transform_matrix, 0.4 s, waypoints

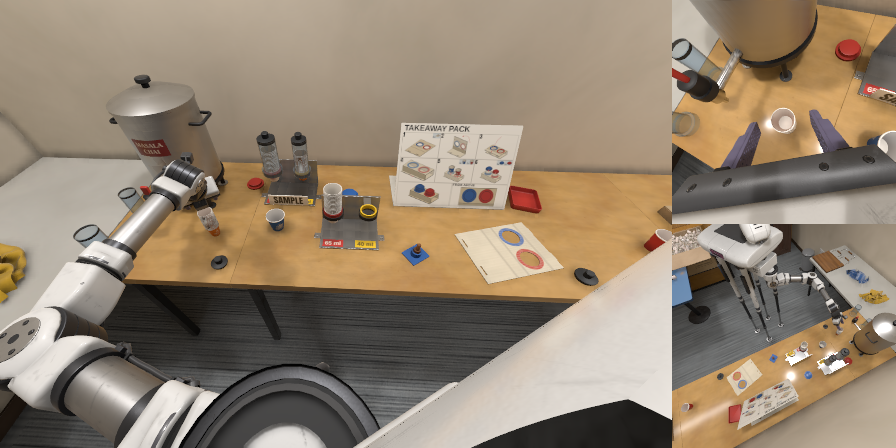R 939 72 169, 61 6 -79, 9 -100 0, 69. Base. Camera 241 -35 707, 60 -30 -74, -45 -89 0
matrix: 0.789 0.095 0.606 0.939 0.074 -0.996 0.058 0.072 0.609 -0.001 -0.793 0.169; gripper: 0.069
base: 0.000 0.000 0.000

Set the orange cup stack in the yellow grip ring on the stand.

matrix: 0.785 0.107 0.610 0.965 0.080 -0.994 0.072 0.082 0.614 -0.008 -0.789 0.094
